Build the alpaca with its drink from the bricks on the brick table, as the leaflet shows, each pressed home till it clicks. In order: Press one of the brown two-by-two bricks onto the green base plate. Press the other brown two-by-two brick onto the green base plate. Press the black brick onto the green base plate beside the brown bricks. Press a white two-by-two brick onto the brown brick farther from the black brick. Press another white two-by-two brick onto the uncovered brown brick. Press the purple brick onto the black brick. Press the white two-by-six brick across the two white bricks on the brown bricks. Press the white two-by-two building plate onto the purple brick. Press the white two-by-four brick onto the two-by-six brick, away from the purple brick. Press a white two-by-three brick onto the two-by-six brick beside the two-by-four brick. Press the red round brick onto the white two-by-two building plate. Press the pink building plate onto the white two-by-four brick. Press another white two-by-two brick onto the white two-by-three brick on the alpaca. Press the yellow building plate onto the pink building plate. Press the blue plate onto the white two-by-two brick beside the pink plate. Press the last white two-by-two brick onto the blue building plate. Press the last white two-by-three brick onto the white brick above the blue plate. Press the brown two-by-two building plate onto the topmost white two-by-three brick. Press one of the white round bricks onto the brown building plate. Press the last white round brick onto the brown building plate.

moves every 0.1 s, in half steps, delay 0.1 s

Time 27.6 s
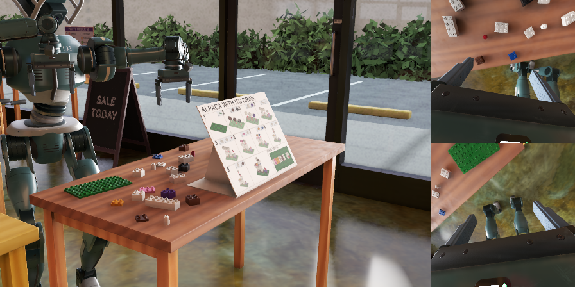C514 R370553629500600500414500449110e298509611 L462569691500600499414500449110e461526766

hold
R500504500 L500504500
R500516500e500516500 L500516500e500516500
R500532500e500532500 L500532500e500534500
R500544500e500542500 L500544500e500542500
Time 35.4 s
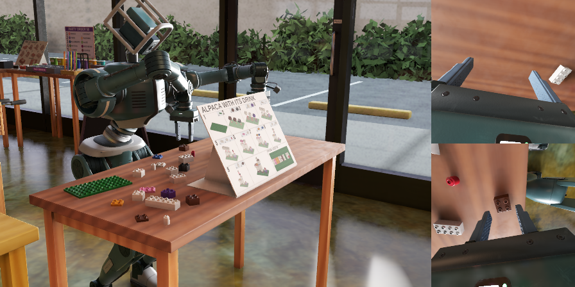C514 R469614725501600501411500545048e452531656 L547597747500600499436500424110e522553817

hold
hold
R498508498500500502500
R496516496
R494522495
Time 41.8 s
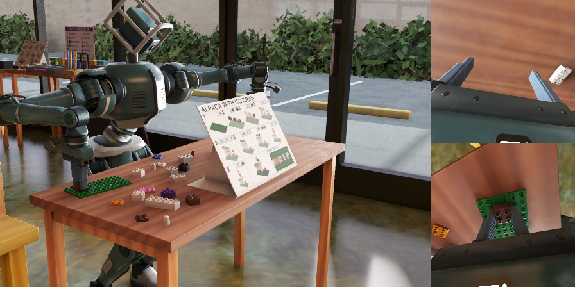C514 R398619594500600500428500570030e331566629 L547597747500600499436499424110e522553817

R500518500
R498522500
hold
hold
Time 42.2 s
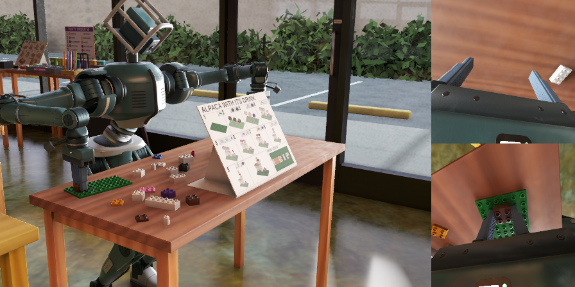C514 R398620594500600499428501570030e331566629 L547597747500600499436499424110e522553817

hold
R500512500
R500502500502500502510
R500500500
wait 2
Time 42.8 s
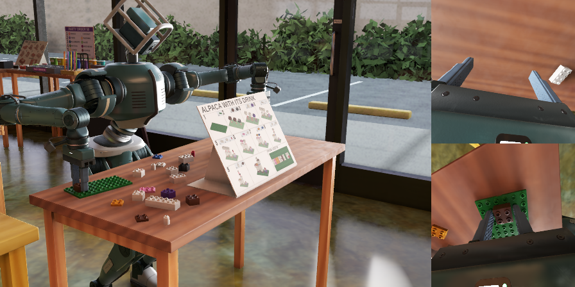C514 R398620594499600500428499570040e331566629 L547597747500600499436500424110e522554817

hold
hold
R500488500
R502474500
R521462494500492500500
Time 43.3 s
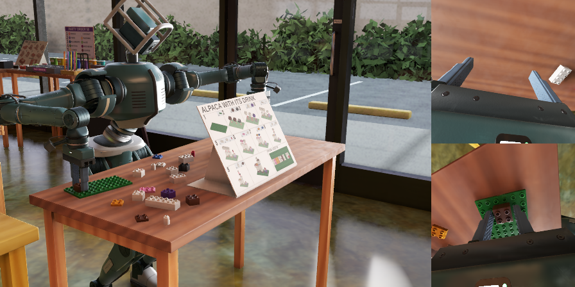C514 R398619594499600500428499570040e331566629 L547597747500600499436500424110e522553817

R546456487498484500507
R571464480498476502500
R589476476496470502500
R591486476496466502500
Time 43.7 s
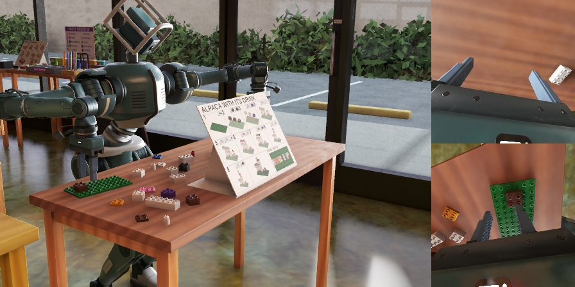C514 R407611592499600499421500561047e339560622 L547597747500600499436500424110e522553817

R589490476496464502500e583446459
R585492477494464501500
R581492477494464501500
R579496478494464501500
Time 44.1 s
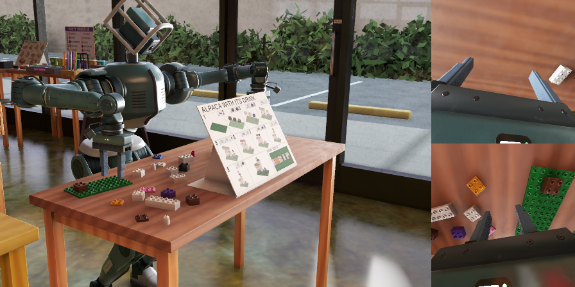C514 R427608587498600495407500538047e357548613 L547597747500600499436500424110e522553817

R577496478494464499500
R577496478494464499500
R577498478494464499500
R581498479494464499500
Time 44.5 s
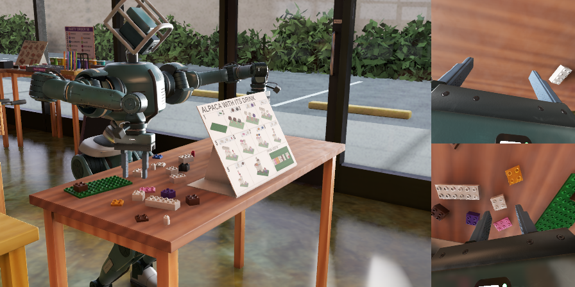C514 R444607582499600491401500511047e373544609 L547597747500600499436500424110e522553817

R583500477494464499500
R587500475494464497500e582496501
R589502476494466497500e582498507
R591506476494468497500
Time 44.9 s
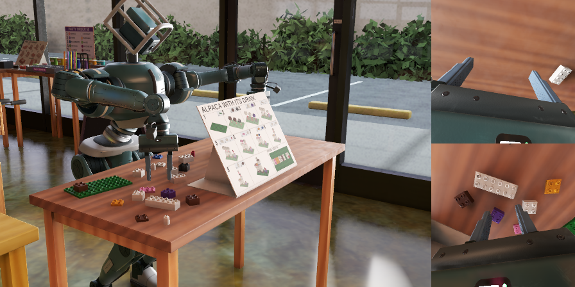C514 R463608578503599488401501483047e391543608 L547597747500600499436500424110e522553817

R585510477494472499500
R564516483496480500500
R541518490498486498500
R519516494
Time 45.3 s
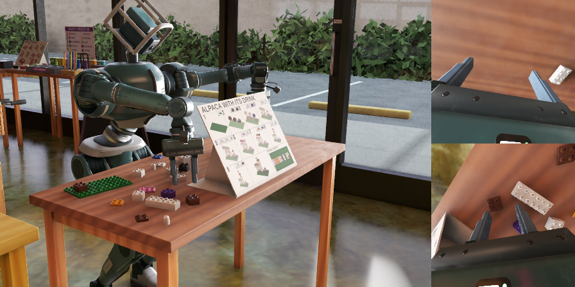C514 R481610573506599486407500463047e409546611 L547597747500600499436500424110e522553817

R504512496498498500500
R500506498
hold
hold
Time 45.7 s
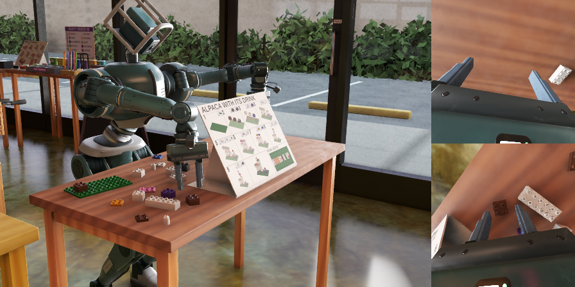C514 R483613572507599485408501460047e412548612 L547597747500600499436500424110e522553817

hold
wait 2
R504510500
R508520503
R508530503498500500500
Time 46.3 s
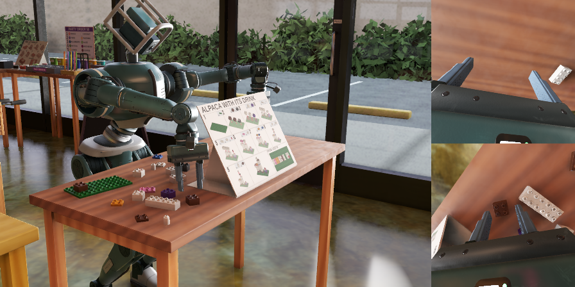C514 R484614573507599485408501460047e412548612 L547597747500600499436500424110e522553817

R508532501
R504528500
R500522500
R500514500
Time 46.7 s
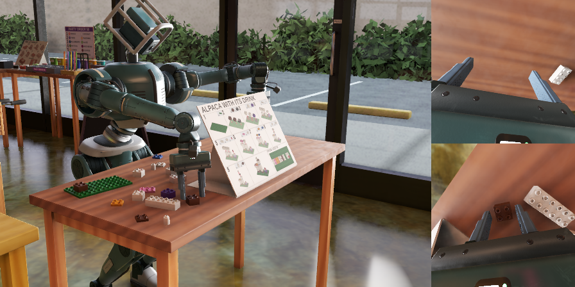C514 R485620573507599484408501460047e414552612 L547597747500600499436500424110e522553817

R500508500
hold
hold
R500500500500500500460
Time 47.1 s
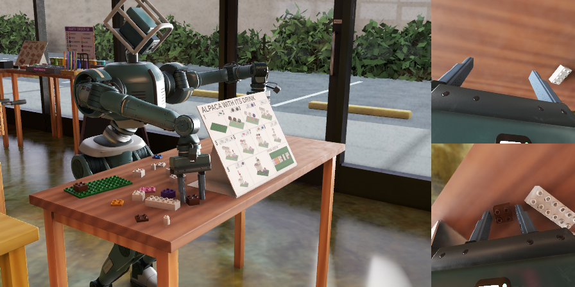C514 R485622573507598484408501460047e414553612 L547597747500600499436500424110e522553817

R500500500500500500460
R500500500500500500460
hold
hold
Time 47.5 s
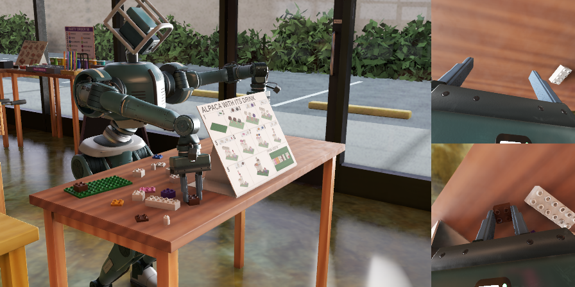C514 R485622573507598484408501460030e414553612 L547597747500600499436500424110e522553817

hold
R500488500500502500500
R496474502500504500500
R475460511500512500500
R449452523500522500500
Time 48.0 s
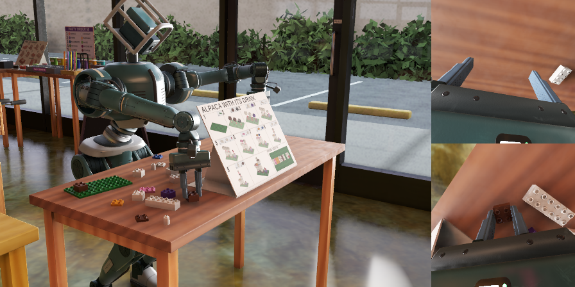C514 R484618574507598484407501463030e413551612 L547597747500600499436500424110e522553817

R428458530502530500500
R418468535502536500500e416462491
R415478537502538502500
R417484539502538502500
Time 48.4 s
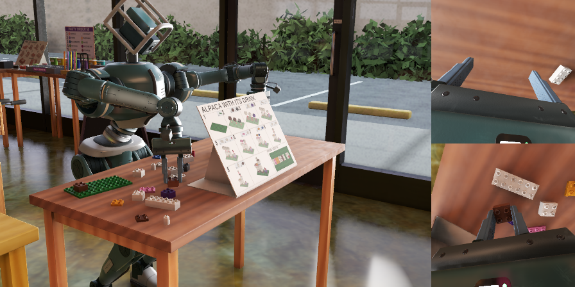C514 R468609580503598482401501485030e397543609 L547597747500600499436499424110e522553817

R419488537502538500500
R422490534502538500500
R424492534502538502500
R424496534502538502500
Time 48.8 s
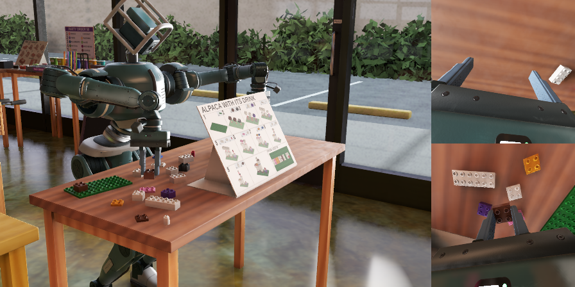C514 R450606588498598483401500514030e380541609 L547597747500600499436499424110e522554817

R424496534500538500500
R422496536500538500500
R419498537502538502500e432516517
R417502537502538502500
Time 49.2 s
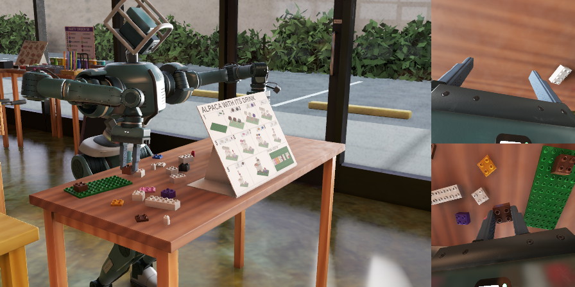C514 R433605595493598484409500542030e364544611 L547597747500600499436499424110e522554817

R411508541502538500500
R411518541502536500500
R432534531500528502500
R453544521500520502500
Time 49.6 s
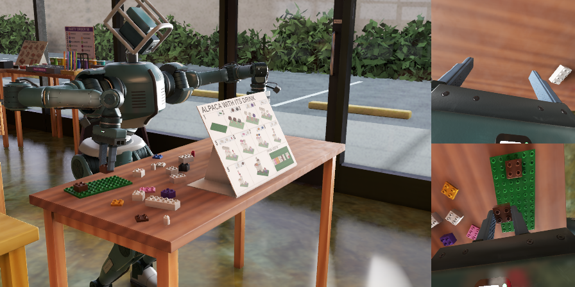C514 R414608604489599487424501565030e347552617 L547597747500600499436499424110e522553817

R477538512
R492528503
R500514500
hold
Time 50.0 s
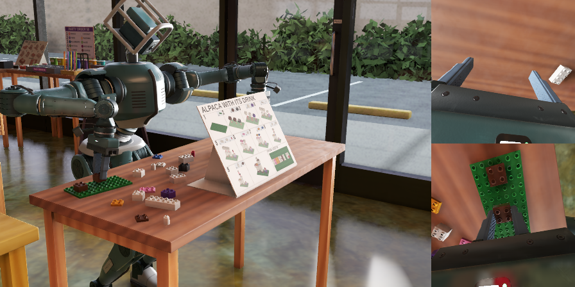C514 R410615606488598488428500570030e342557620 L547597747500600499436500424110e522553817

hold
hold
R496506500
R492512501
R494512503
